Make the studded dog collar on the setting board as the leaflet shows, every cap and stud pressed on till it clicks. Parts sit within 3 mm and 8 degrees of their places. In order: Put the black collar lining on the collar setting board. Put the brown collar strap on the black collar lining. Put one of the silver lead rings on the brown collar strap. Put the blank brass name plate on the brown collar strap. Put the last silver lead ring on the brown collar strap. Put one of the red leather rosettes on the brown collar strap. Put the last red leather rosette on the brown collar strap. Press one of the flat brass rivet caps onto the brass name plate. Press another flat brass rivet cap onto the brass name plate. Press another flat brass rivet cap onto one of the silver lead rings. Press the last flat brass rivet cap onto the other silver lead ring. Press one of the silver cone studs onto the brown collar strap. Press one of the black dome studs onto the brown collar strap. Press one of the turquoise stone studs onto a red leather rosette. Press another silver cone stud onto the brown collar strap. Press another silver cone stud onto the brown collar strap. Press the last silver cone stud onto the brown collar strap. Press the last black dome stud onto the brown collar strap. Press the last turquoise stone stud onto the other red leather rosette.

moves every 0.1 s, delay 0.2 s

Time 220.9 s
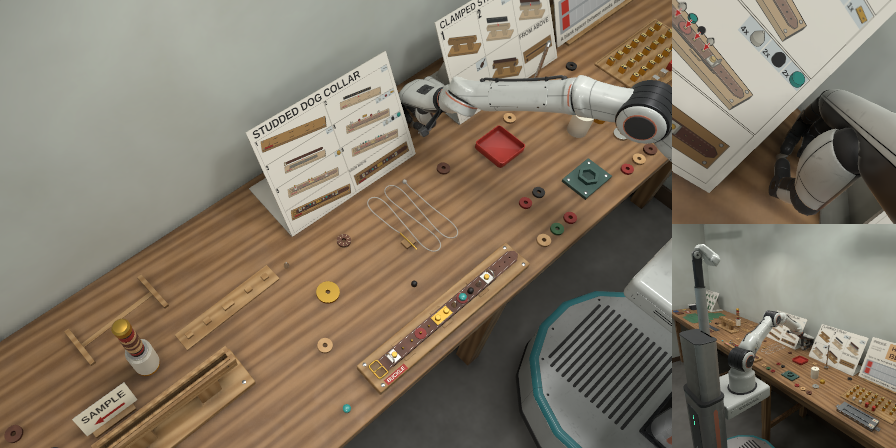C558 R561842553508598516435493575000t525551654i526579656m509562600r486557590l470556580e662738471

R501481500m500501498r500501498l500501499
R502474499
R503473497
R504474493
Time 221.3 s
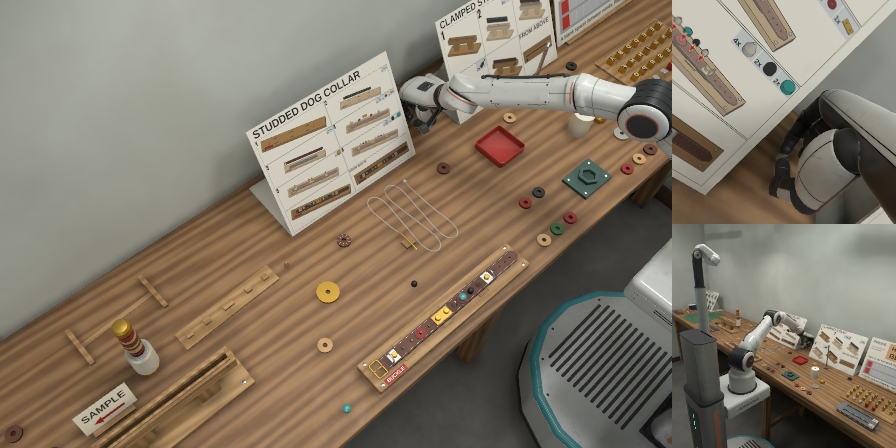C558 R561836553507598516435492575000t525551655i526579656m509563596r486558586l470557577e663735470

R507477488
R512483477
R516489467
R520494457
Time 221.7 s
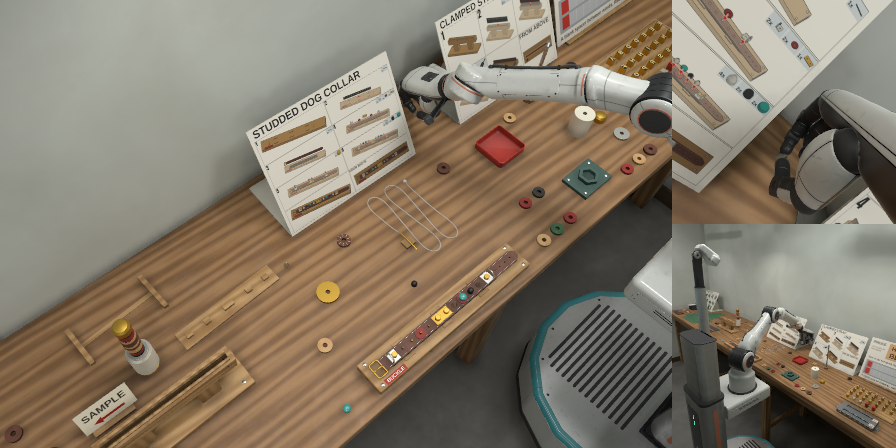C558 R563827550507598516435492575000t525551655i526579656m509563596r486558586l470558577e667726466

R522498452
R522500447
R519501447
R514501447
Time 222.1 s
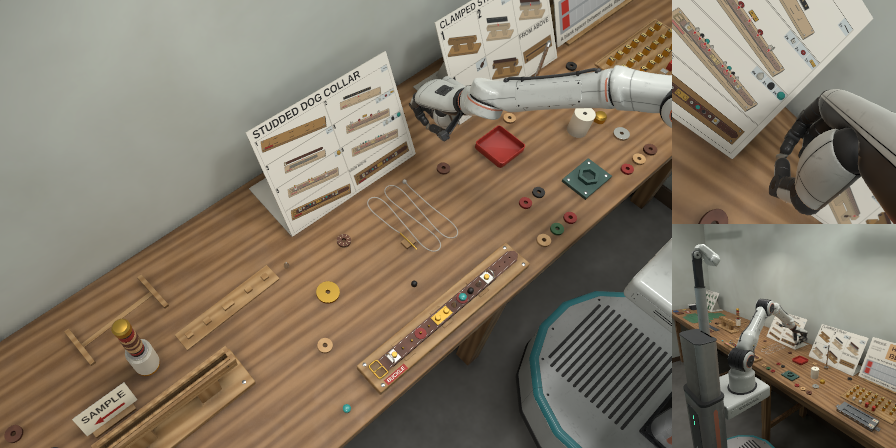C558 R571825531506598517435491575000t525551655i526579656m509563596r486558586l470558577e674712456

R510501445
R505500444
R500500444
R496501444
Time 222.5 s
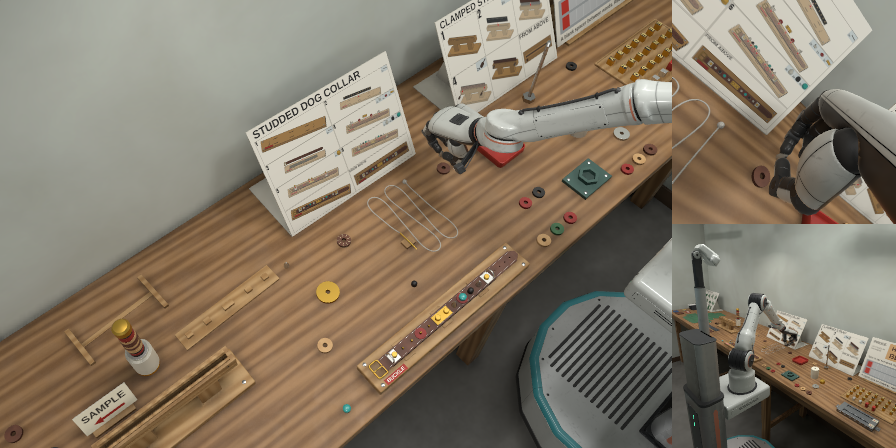C558 R576825507506598517435491575000t525551655i526579656m509563596r486558586l470558577e679706445

R494501444
R493501444
R493500443
R493500444
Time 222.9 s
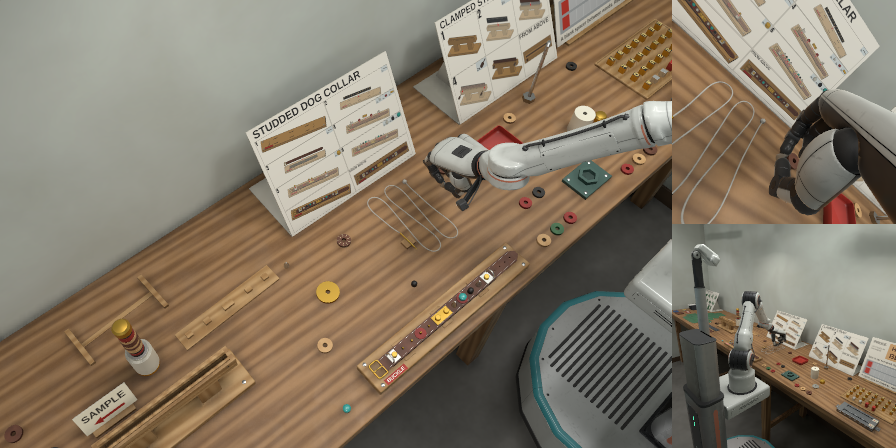C558 R574825484507598517435491575000t525551655i526579656m509563596r486558586l470558577e678704436

R493500445
R493500444
R493500445
R492500444
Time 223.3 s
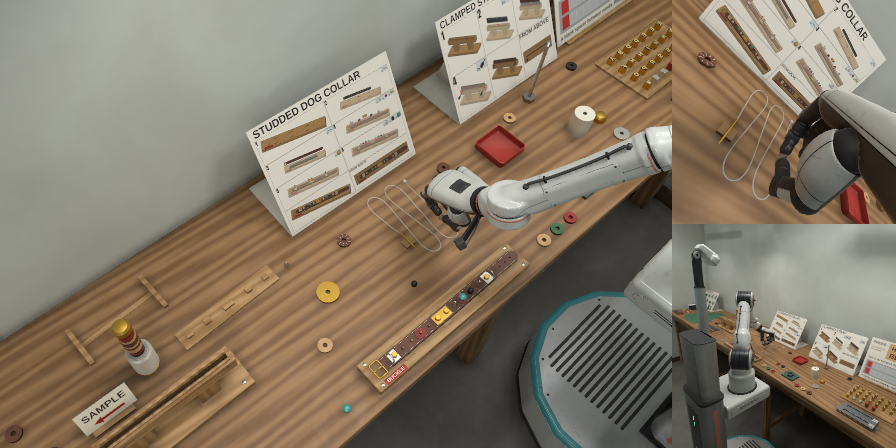C558 R571825460507598517435491575000t525551655i526579656m509563596r486558586l470558577e676705427

R493500445
R493500445
R493500445498500500500
R493500445
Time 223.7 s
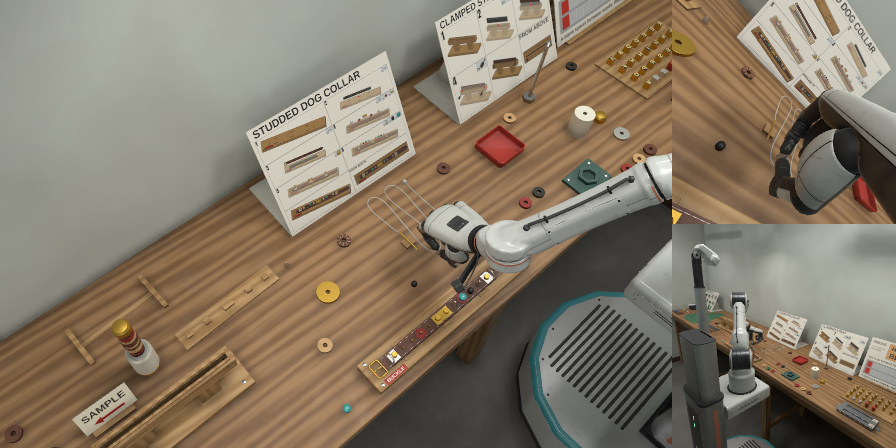C558 R567826436507598517435491575000t525551655i526579656m509563596r486558586l470558577e673709417

R493499445
R493500447
R494502454
R496508470
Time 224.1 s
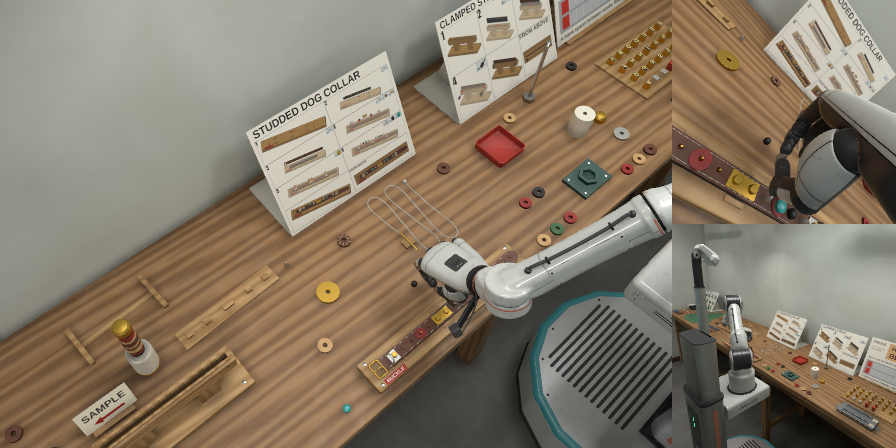C558 R564826411507598516435492576000t525551655i526579656m509563596r486558586l470558577e670715407

R498513485
R500510496
hold
hold
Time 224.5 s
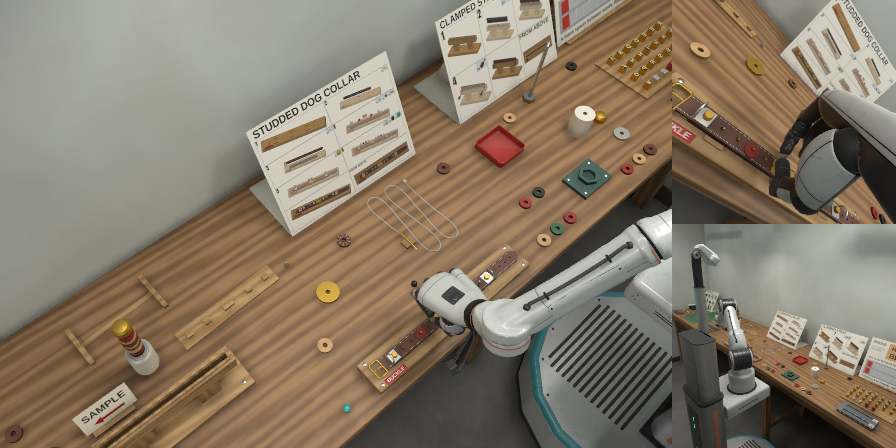C558 R562830400507598517435492576000t525551655i526579656m509563596r486558586l470558577e667719403

hold
hold
hold
R500499501
hold
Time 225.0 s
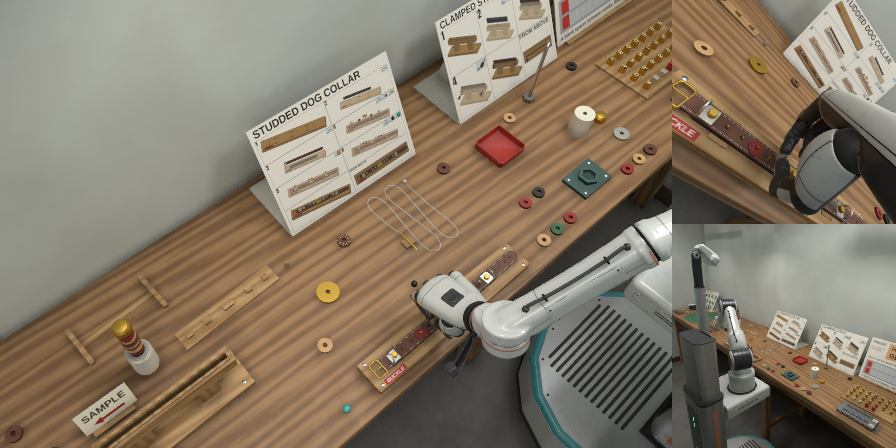C558 R562830400507598516435492576000t525551655i526579656m509563596r486558586l470558577e667719403

R501500501
hold
hold
R499502497
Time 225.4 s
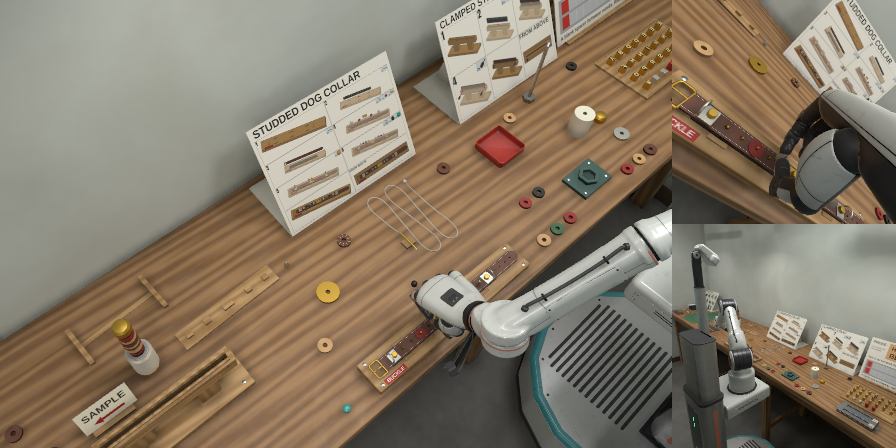C558 R562830400507598516435493576000t525551655i526579656m509563596r486558586l470558577e667719403

R497505494
R497506496
R499506500
R500505502
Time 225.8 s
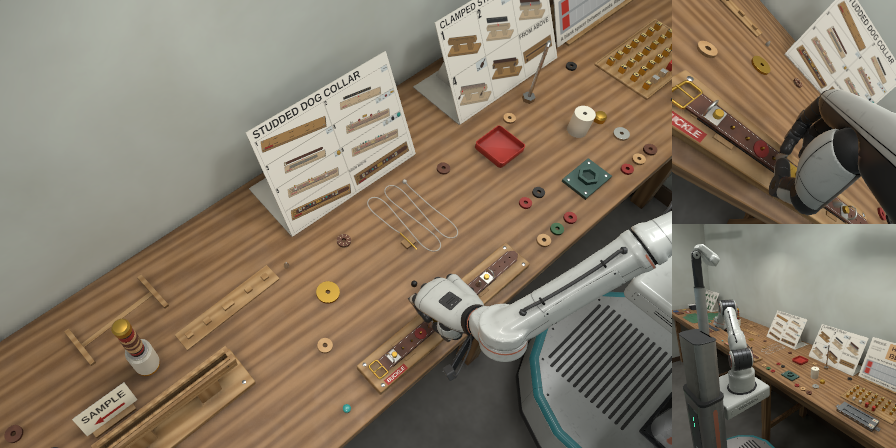C558 R561832398507598516435492576000t525551655i526579656m509563596r486558586l470558577e665721402

R501503502
R501502501i500497499r499501499l500500499
hold
hold
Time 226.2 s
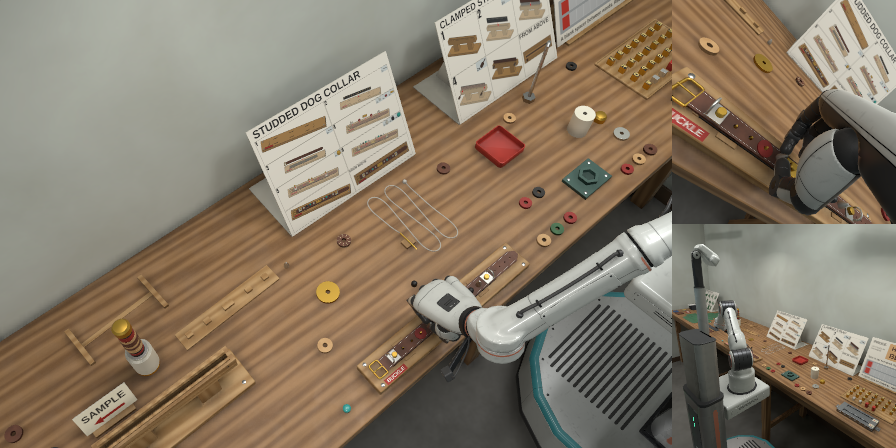C558 R560834399507598516435492576000t525551655i526579657m509563596r486558586l469558577e665722402

Rt501505498i501496499m500500499r500501499
Rt501506497i501495498m500500498r500501498l501500499
R501502501t501507497r500500499
R501506501i501494497l501500500
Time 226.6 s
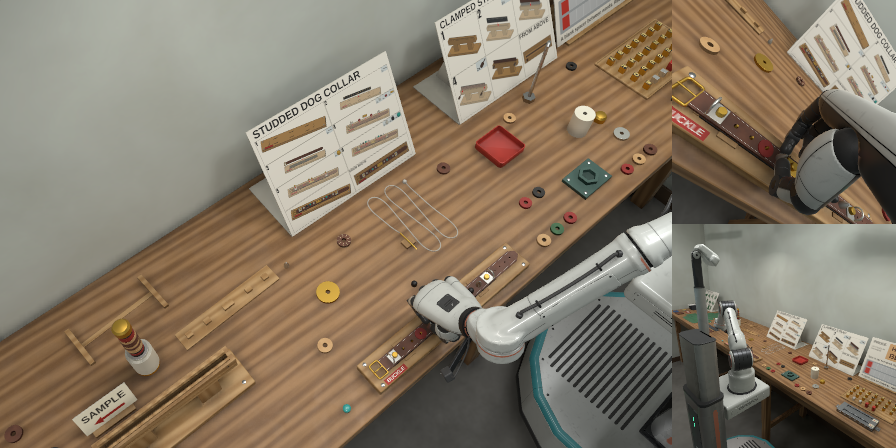C558 R560834399507598516435492576000t525551655i526579657m509563595r486559584l469558576e665722402

R501508501t501508497i501493497
R501511501
Rt502509497i501492497
Rt502509497i502491496m500500499r500501499l500500499
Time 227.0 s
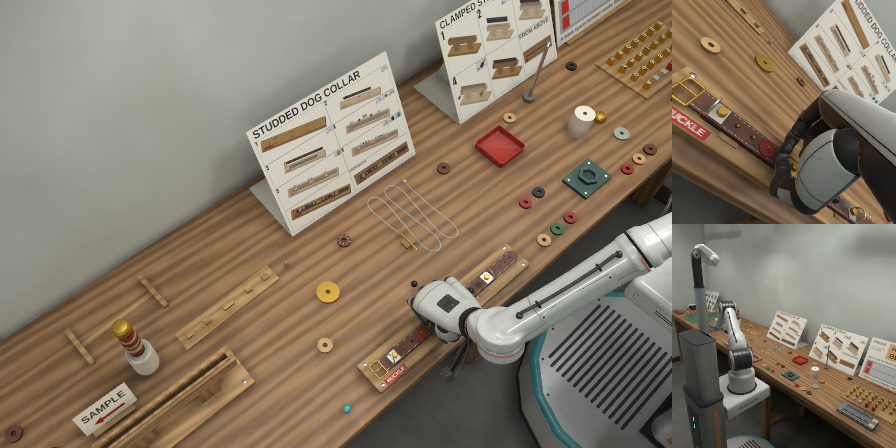C558 R560835399506599516435492576000t524551654i526579656m509563594r486559584l470558576e664722402

hold
Rt502510496i502490495m500500498r500501498l500501499
Rt501508497i501492497
R502506500t500503499i500497499m500500501r500499500l501500500
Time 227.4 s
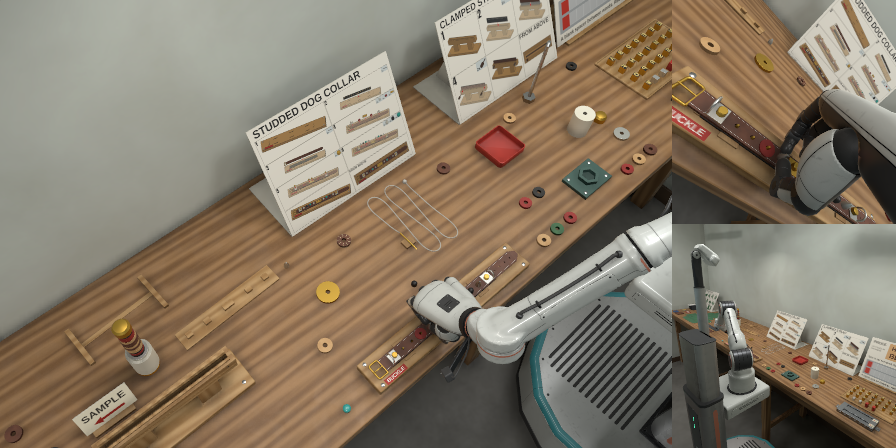C558 R560835399506599515435492576000t524551654i526579656m510563593r486560583l469558575e664723402

R502502500t500499500i500501500r500499501l500499501
Rm500500501r500500501
R502502501t500497500i500502500
Rt501497501i500503501
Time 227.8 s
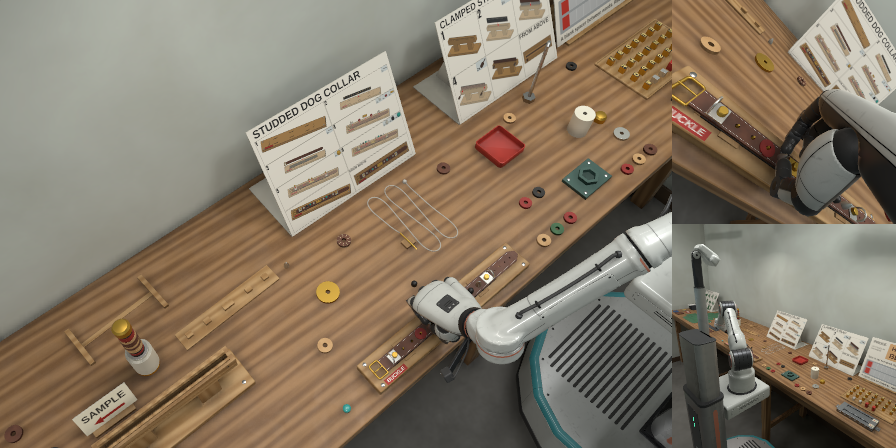C558 R560835399507599516435492576000t523550653i526580655m510563593r486559583l469557576e664723402

Rt501493502i499508501m500500502r500499502l501500501
Rt501492502i499510501m500499507r500499503l501500502
Rt500492502i498509501m499500508r499501505
R502500500t501493502i499506501m499500508r499501505l500500502
R502494500t500493502i499500500r500500503l500500502
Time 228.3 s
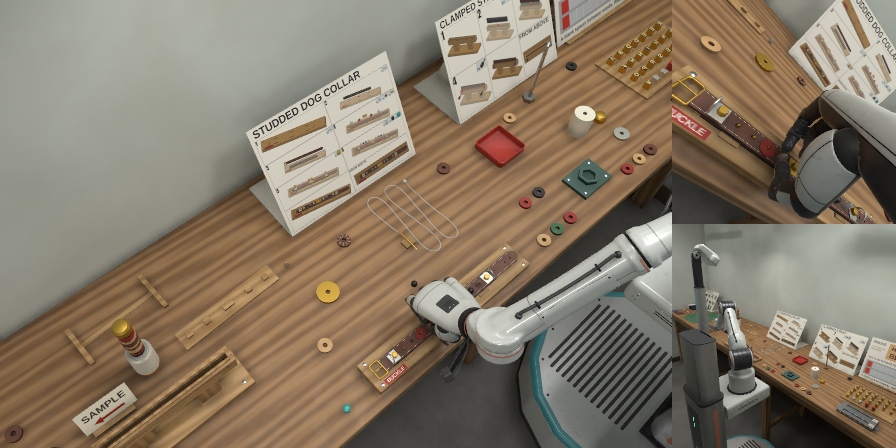C558 R560835399507599516435492576008t524546653i525589656m509562598r486559586l469557577e664722402

R502486500i500497500m500500503r500500503l500500502
R500479503t500502500r500499502l500500502
R498475506t500505500r500499502l500500502
R494476513t500505500m500500501l501500502
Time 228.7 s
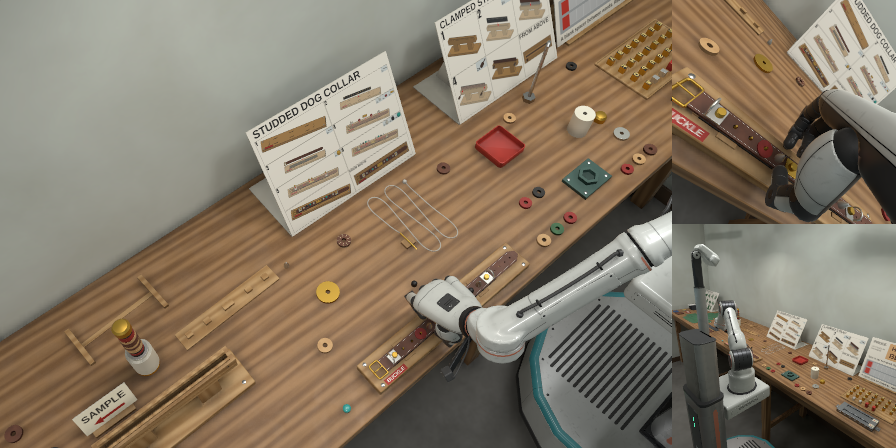C558 R560832399507598516435492576016t524539655i525590657m509562604r486559591l469557580e666720402

R490478520499499501500r500499502l501500502
R485481530499497502500
R481483539498497502500r500499501l501499501
R478489544498497502500l501499501
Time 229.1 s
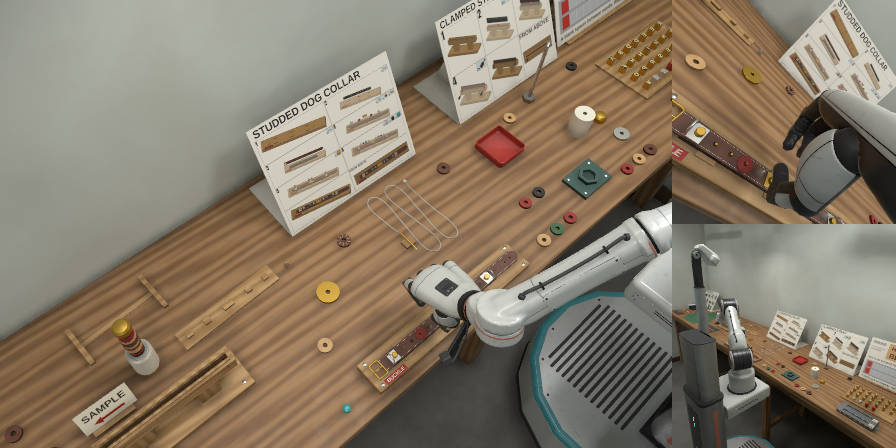C558 R556822405506599515434492575010t525544655i525589657m509561605r486558593l469557582e667717407

R477496545498497502500
R478505543498497502500l500499501
R479508541499497503500
R484509532499498503500
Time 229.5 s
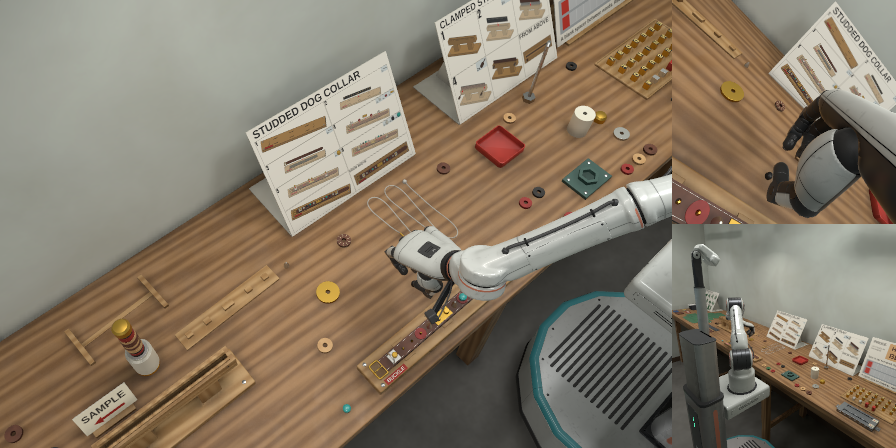C558 R546819424504599512431494572010t524544655i525589657m509561605r486557594l470556583e664718416

R490506521
R496503510500499502500
hold
R501499500
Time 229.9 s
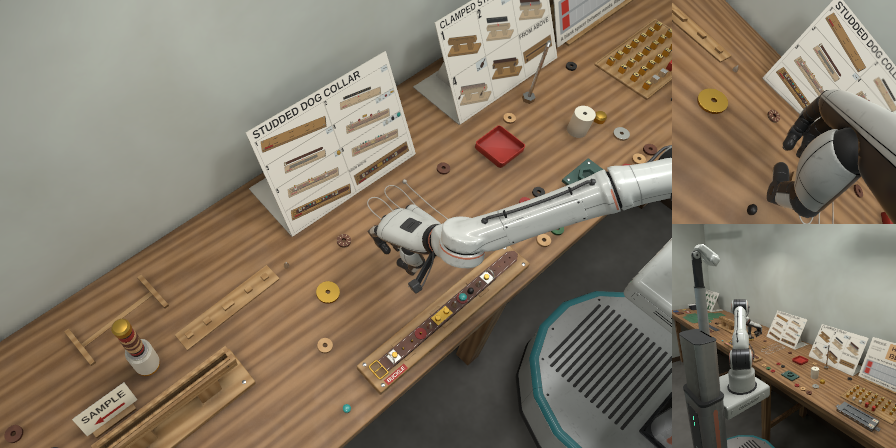C558 R540823436502599511429494570010t524544655i525589657m509561605r486557594l469555584e661720421

hold
hold
hold
R502499499
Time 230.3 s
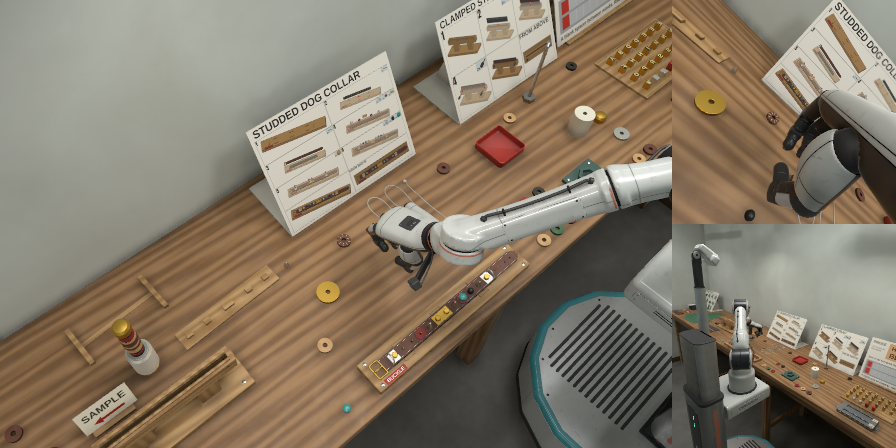C558 R539823436501599511429493570010t524544655i525589657m509561605r486557594l469555584e661720421

R502499499
hold
hold
B500503500
B501512500
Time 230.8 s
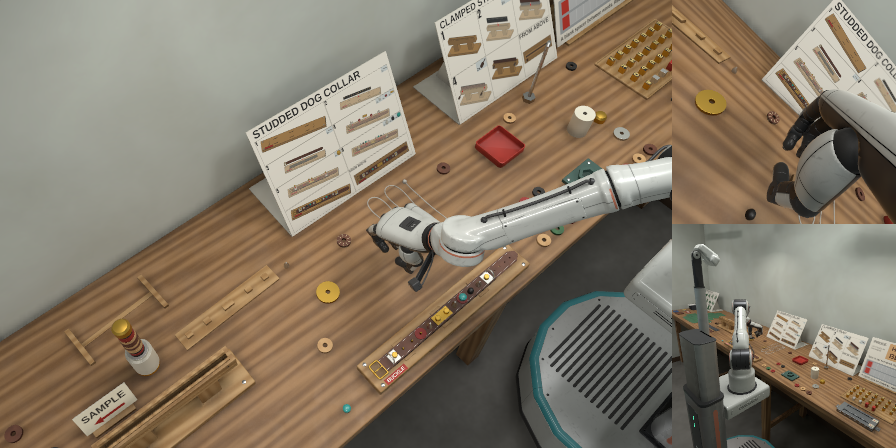C558 R539823436500599511429493570010t524544655i525589657m509561605r486557594l469555584e661720421

B502526500
B502540500
B503551500
B503557500
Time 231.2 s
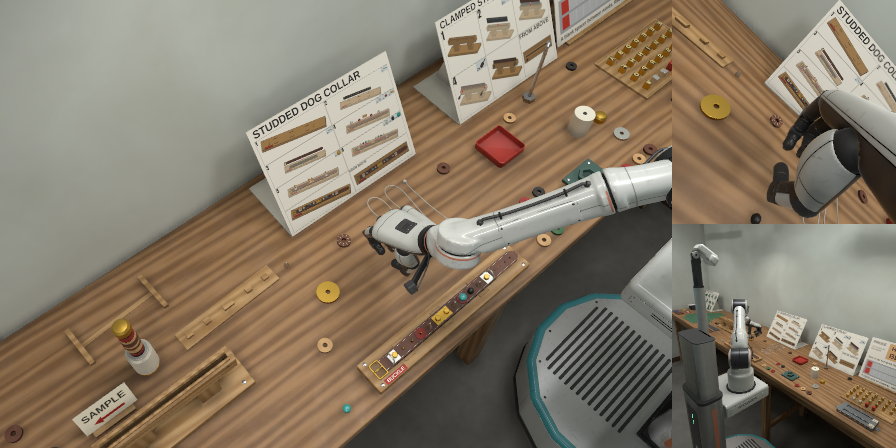C558 R534823431500599511428493570010t524544655i525589657m509561605r486557594l469555584e653720414

R501499500 B503559500
B503557500
B503552500
B503544500
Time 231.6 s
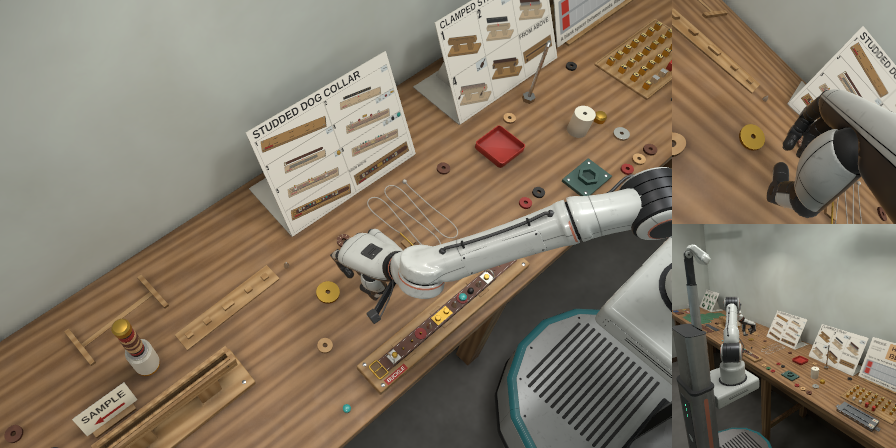C558 R514823415501599511428493570010t524544655i525589657m509561605r486557594l469555584e634720398

B502531500
B501516500
hold
hold
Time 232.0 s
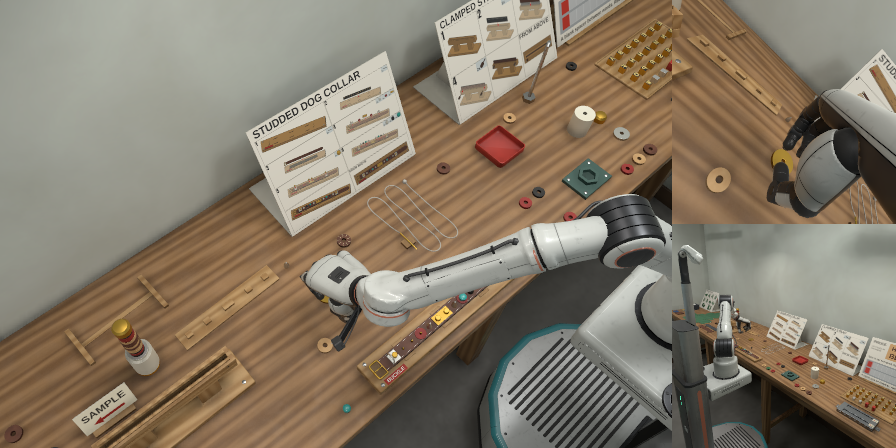C558 R501823405501599511429493570010t524544655i525589657m509561605r486557594l469555584e623720390

hold
hold
R495498510
R489497523499498501500
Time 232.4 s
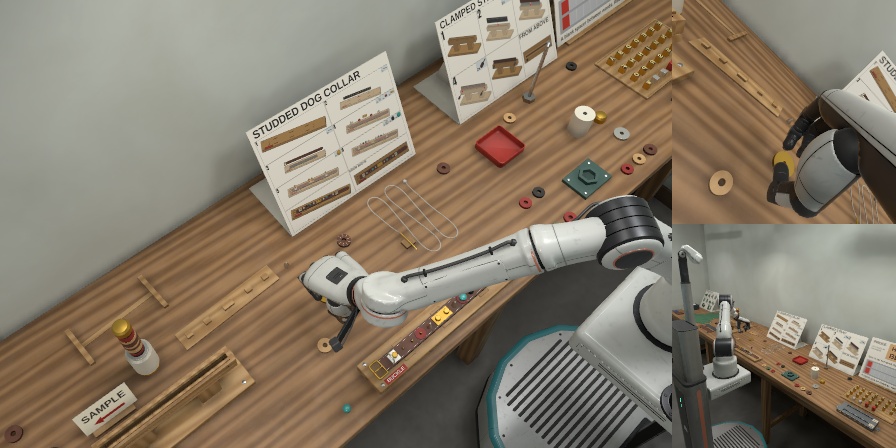C558 R501823405501599511429493570010t524544655i525589657m509561605r486557594l469555584e623720390

R481497537498497502500
R476496545498497503500
R473499550497497503500
R473503551497497503500
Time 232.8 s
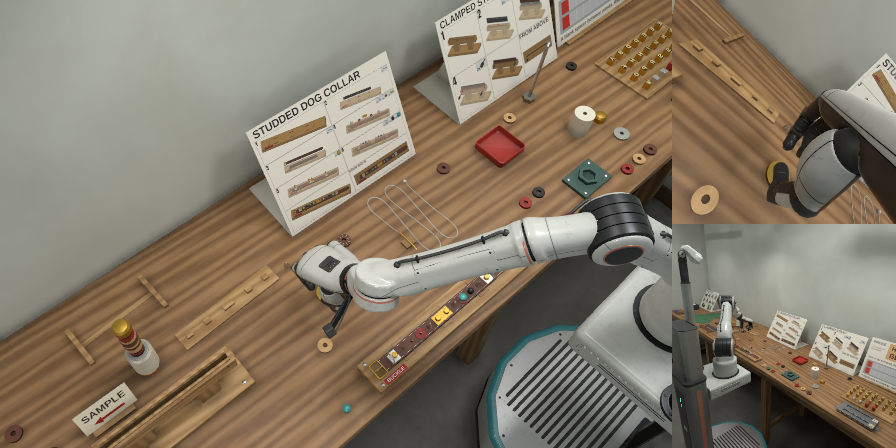C558 R494822416499600509427493567010t524544655i525589657m509561605r486557594l469555584e619725396

R475507547498497503500
R479511540498497504500
R487516526499498503500
R495518512
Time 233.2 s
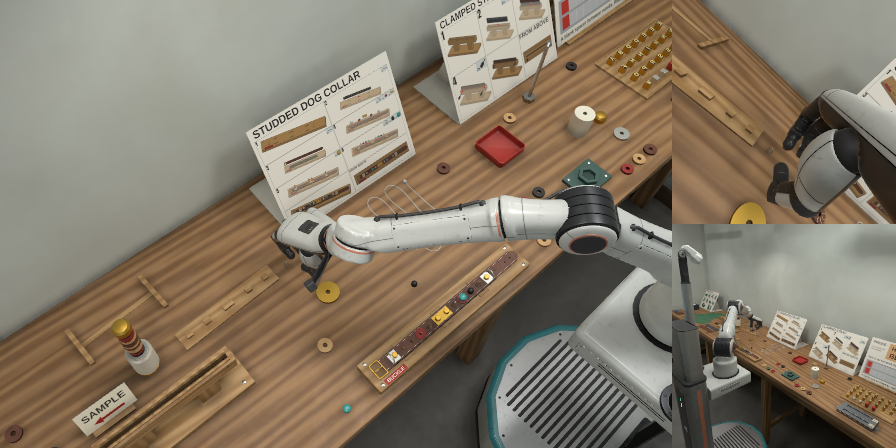C558 R482825436497600505423495564010t524544655i525589657m509561605r486557594l469555584e612737407

R499511503
hold
hold
R501498500
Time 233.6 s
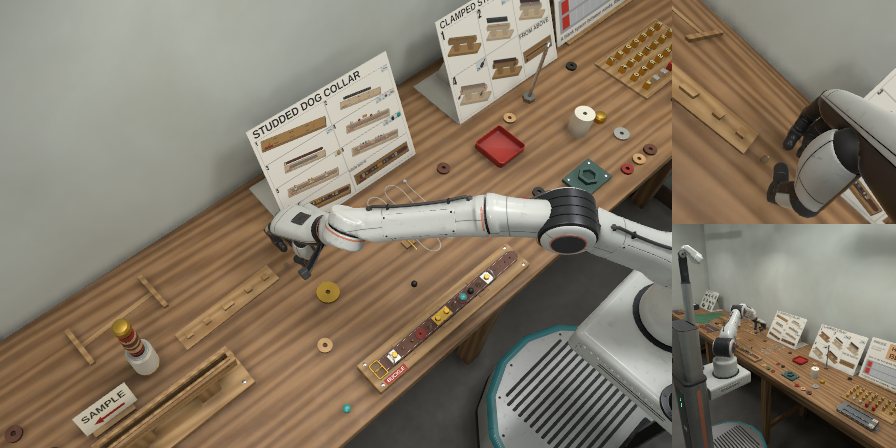C558 R480832441496600504423494563010t524544655i525589657m509561605r486557594l469555584e610740408

R500500500
R498507499
R495514497500500501500
R494519497
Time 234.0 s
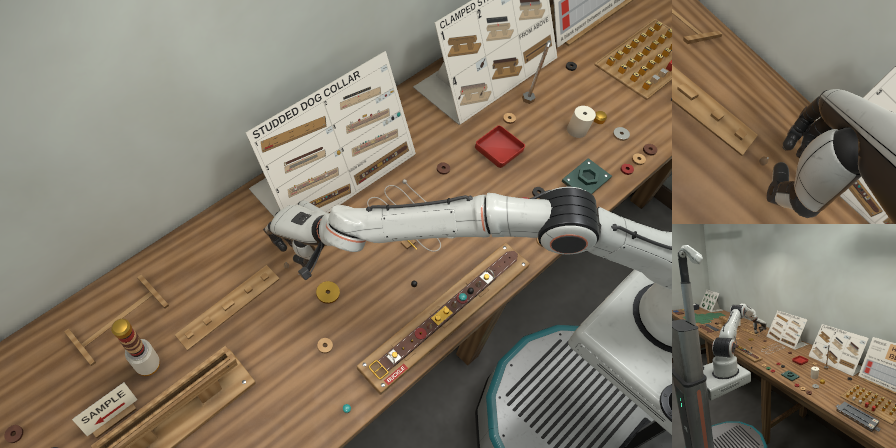C558 R479832441495600504423493563010t524544655i525589657m509561605r486557594l469555584e610742408

R495518498
R498515499
R500511499
R501505500
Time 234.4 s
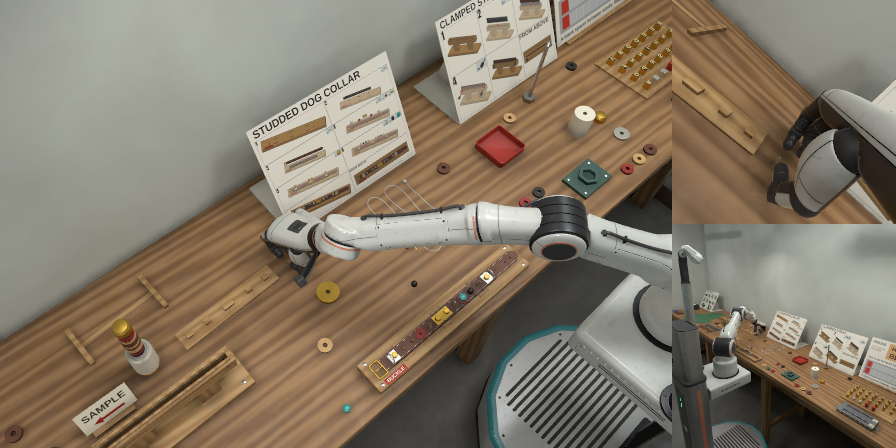C558 R476840440495600504423493563010t524544655i525589657m509561605r486557594l469555584e607748408

R502501500
hold
hold
R502498500t500502500i501497500
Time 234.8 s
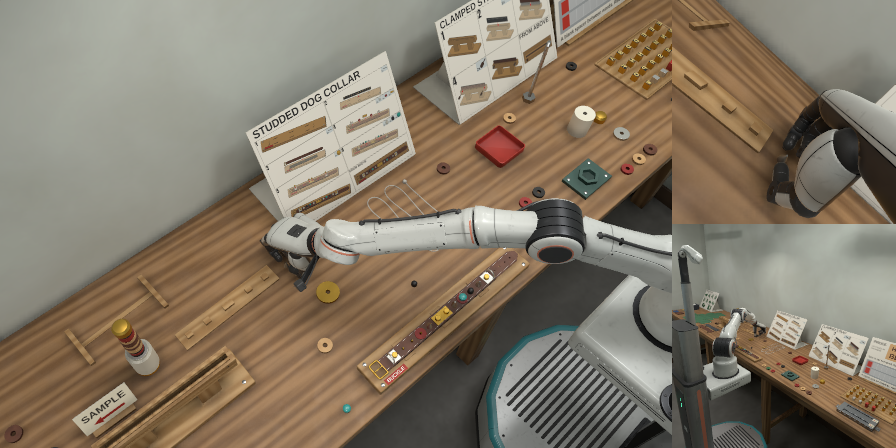C558 R476842440494600504423493563009t525545655i525589657m509561605r486557594l469555584e607749408

R502497499t500504500i501495500
R502497499t500504500i501495500
Rt500503500i500495500
Rt500503500i500495500
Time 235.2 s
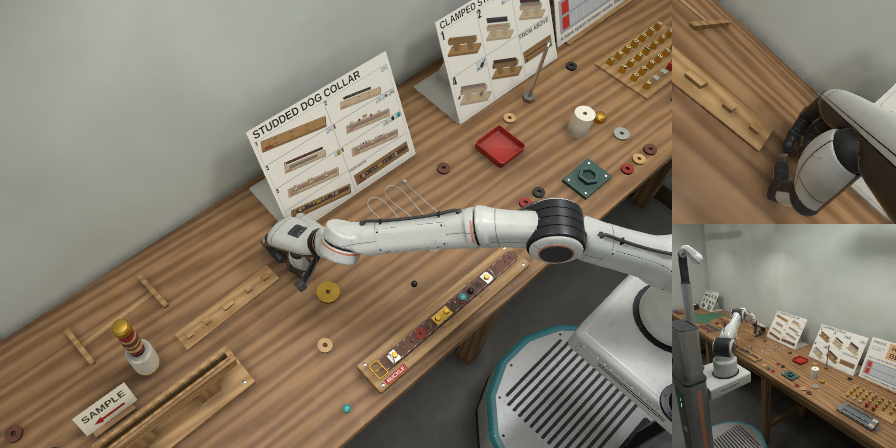C558 R477842440494600504423493563004t525548655i526585657m509562605r486557594l469555584e607748408

Ri500495500
Rt500503500i501495500
Rt500504500i501494500
Rt500500499i500498499
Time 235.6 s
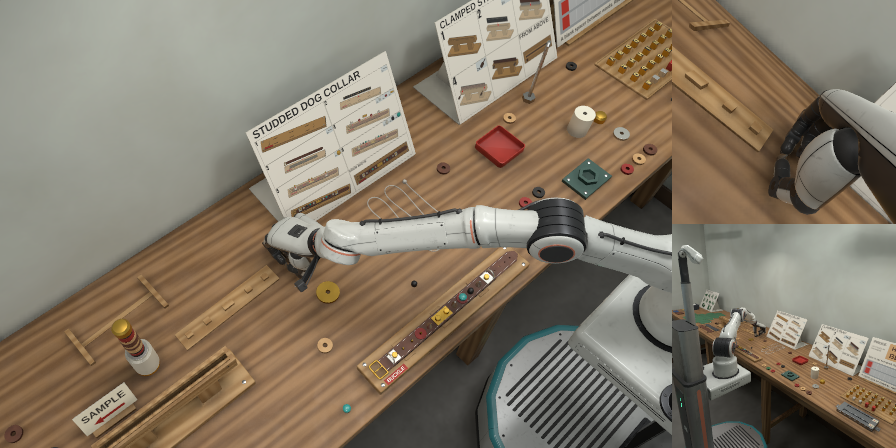C558 R477842440494600504423493563000t525551655i526580657m509562605r486557594l469555584e607748408

Rt500502498i500497497m500500498r500500498l501500499
Rt501505497i501495496m500500495r500500496l501501496
Rt501506497r500500496
Rt501507497m500500495r500500496l501501496
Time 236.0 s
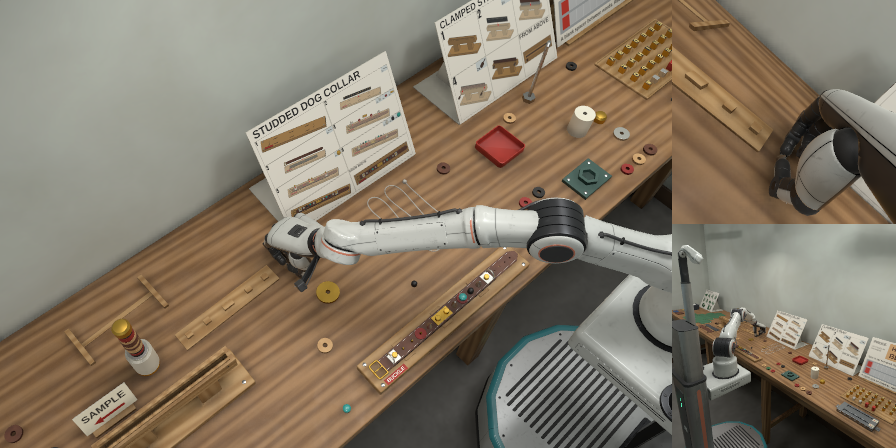C558 R477842440494600504423493563000t524551655i526578656m509562603r486557592l470556582e607748408

Ri501495497m500500496r500500496l501501497
Rm500500496r500501496l501501497
R501497500m500500496r500501496l500501497
Rm500500496r500501496l500501497
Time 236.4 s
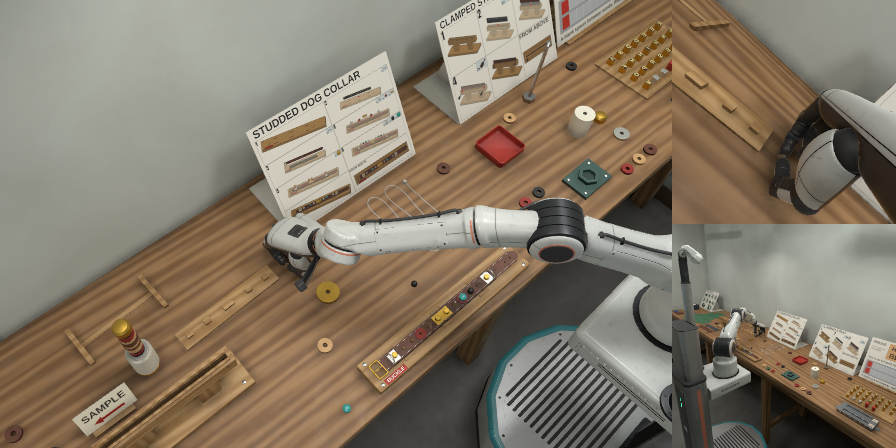C558 R477842440494600504423493563000t525551655i526579656m509562597r486557587l470557578e607748408

Rm500500496r500501496l500501497
Ri501494498m500501496r500501496l500501497
hold
R502494500m500502498r499502498
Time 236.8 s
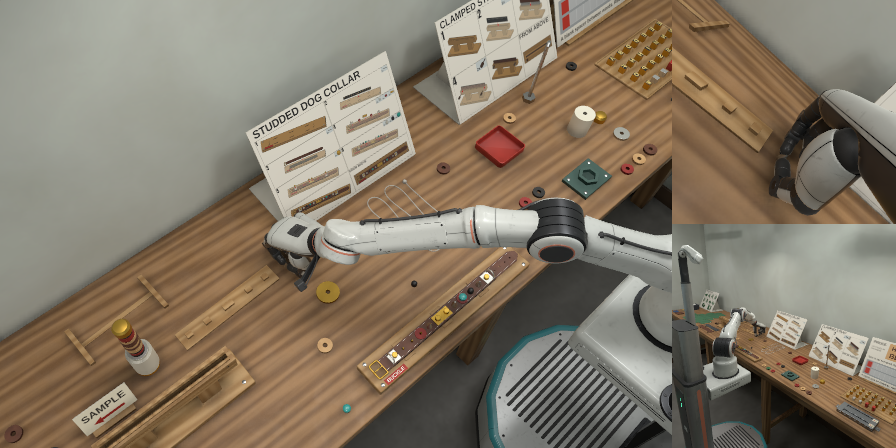C558 R477842440494600504423493563000t525551655i526579657m509562591r486558582l469559574e607748408

R502485500
R502476500
R503473499
R505474497
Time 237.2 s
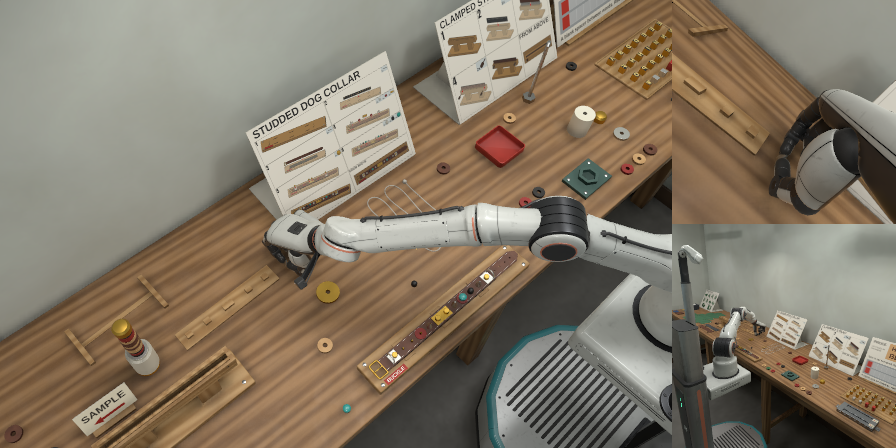C558 R477836440494600504423493563000t525551655i527578657m509564589r486560580l469559573e608745408

R509474494
R516477489
R525482482500502500500
R533487475500503500500
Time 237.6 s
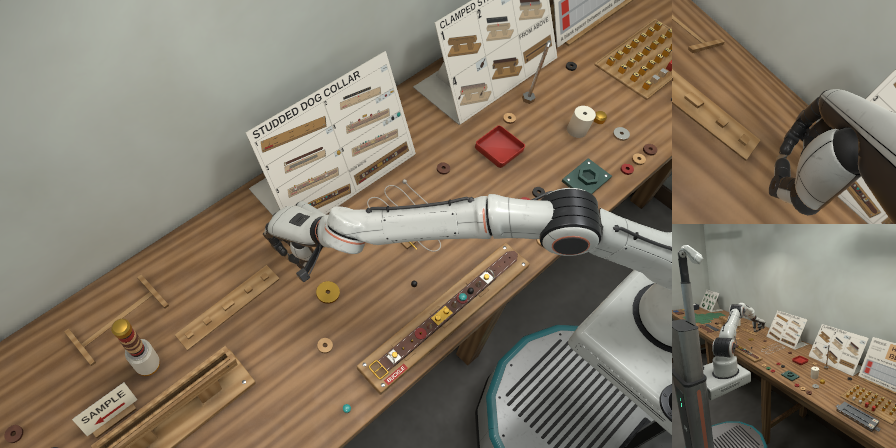C558 R480826437494600504423492563000t525551655i527578657m509564589r486560580l469559573e612736406

R540491469500503499500
R544493466500503499500
R545495465500504499500
R545497466500504498500
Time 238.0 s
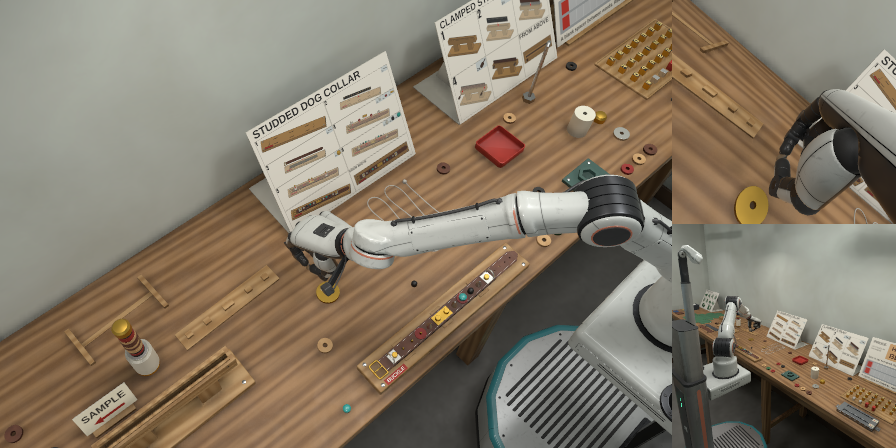C558 R496822425493600505426491567000t525551655i527578657m509564589r486560580l469559573e624718400

R545499466500503498500
R545500466499503498500
R546502465499503498500
R545504466500503498500
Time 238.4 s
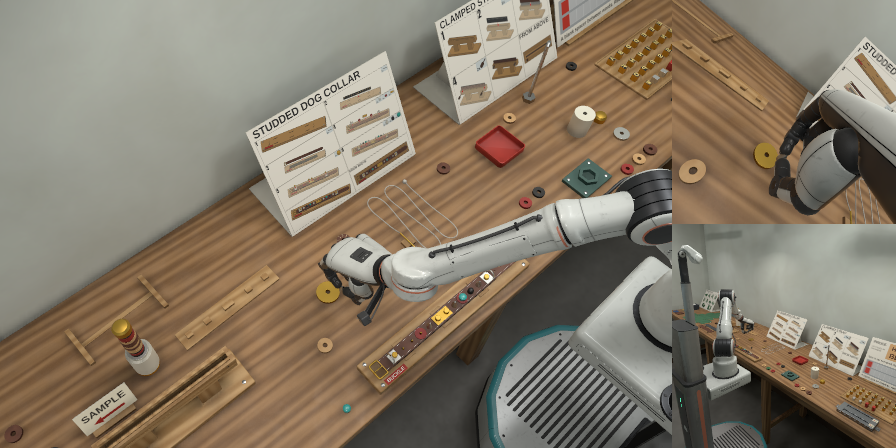C558 R515821410492600505430491570000t525551655i527578657m509564589r486560580l469559573e636707394

R545506466500504498500
R544507467499504498500
R544507467499503498500
R537509472499502498500
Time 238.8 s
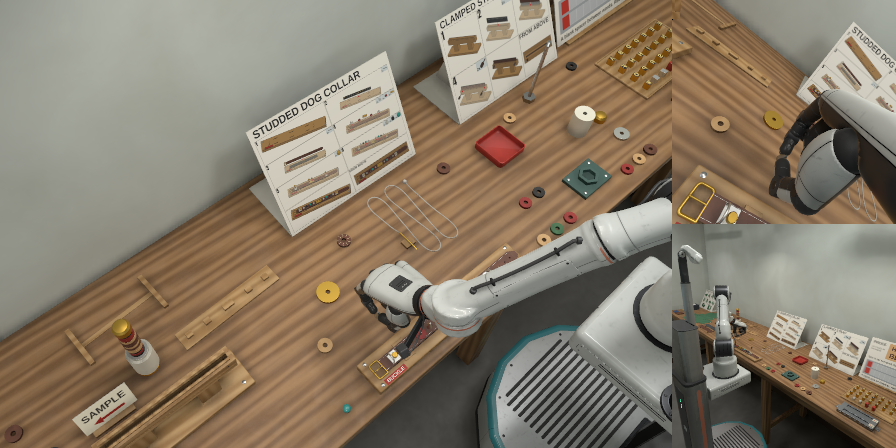C558 R534823396493600506433491574000t525551655i527578657m509564589r486560580l469559573e646700388

R524511482500502498500
R512511491
R504506497
R502501500
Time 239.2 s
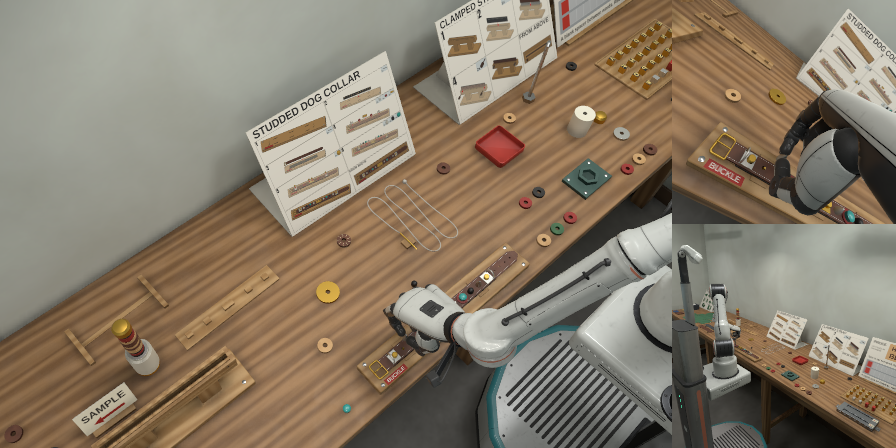C558 R545827387494600506435491576000t525551655i527578657m509564589r486560580l469559573e650699385

R501499500499500499500
R501499500
hold
hold
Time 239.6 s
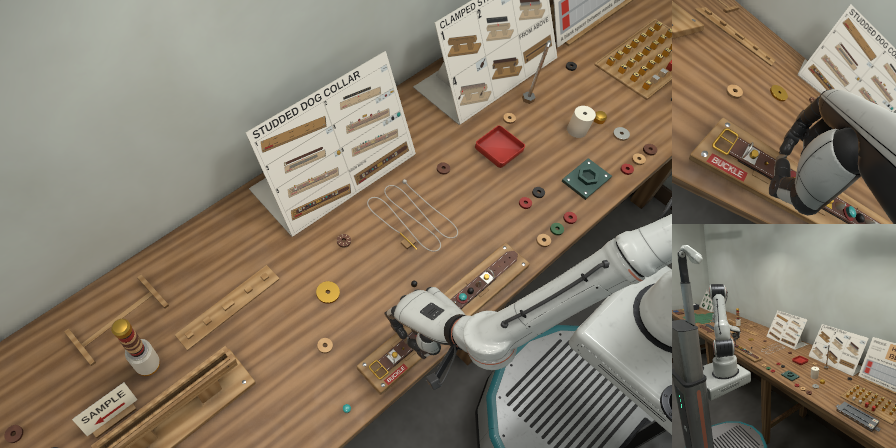C558 R546828387495600506435493576000t525551655i527578657m509564589r486560580l469559573e650699385

hold
R500500501
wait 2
R501499500
hold
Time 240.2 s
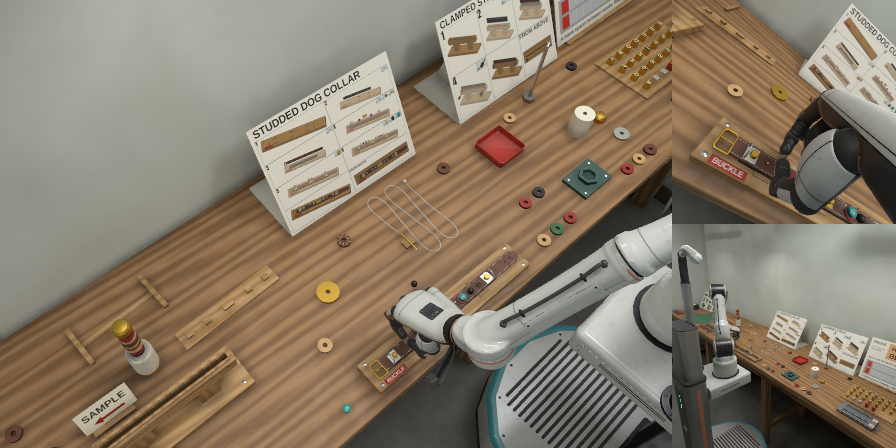C558 R546828387495600506435493576000t525551655i527578657m509564589r486560580l469559573e649699385

R501500500
R500505497t502507497r500501499
R498510494
R498511495
R499509498
R500508500
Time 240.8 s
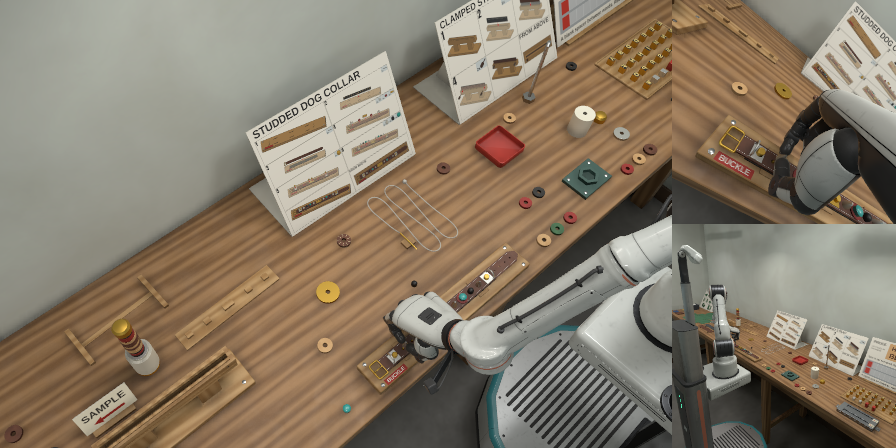C558 R545832385495600506435493576000t526551655i527578657m509564589r486561579l469559572e647701383

R500506501
R501503502
hold
hold
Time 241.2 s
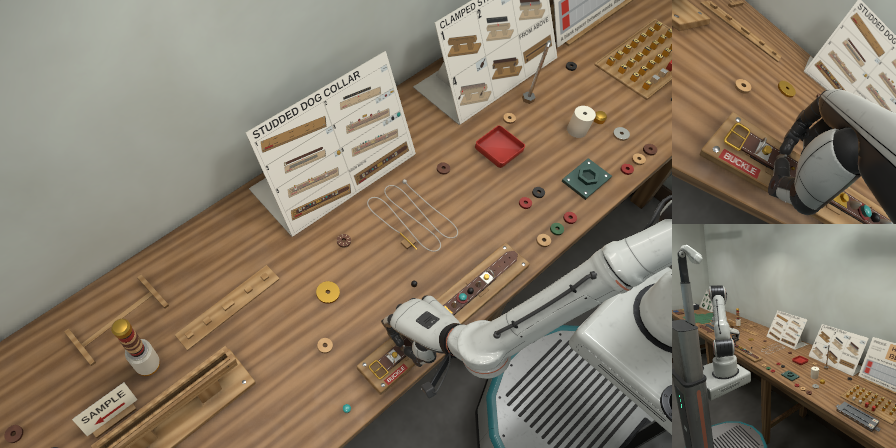C558 R544834385495600506435492576000t526551655i527578657m509564589r486561579l469559572e645702383

hold
R501503500t501508496i501493496r500501500
R501506500t501512495i501490494
R501509500i502489494
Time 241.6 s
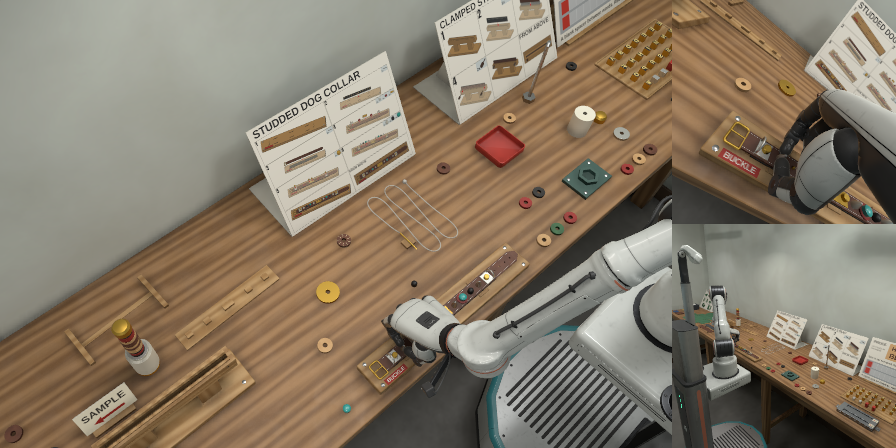C558 R544835385495600506435493576000t526551654i526579657m509564589r486561579l469559572e645702383

R501511500t502512495
R501511500t500512495i502488494
hold
hold
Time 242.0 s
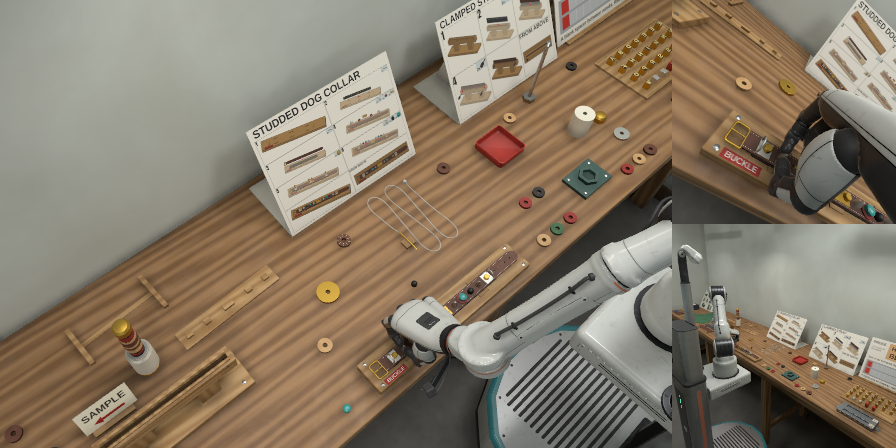C558 R544835385494600505435492576000t525551653i526579656m509564589r486561580l469559572e644702383

R501506501t501509497i502491496
R501503501t500503499i500497499
R501502501t500499500i500501500
Rt500498500
Rt500498500i500502500
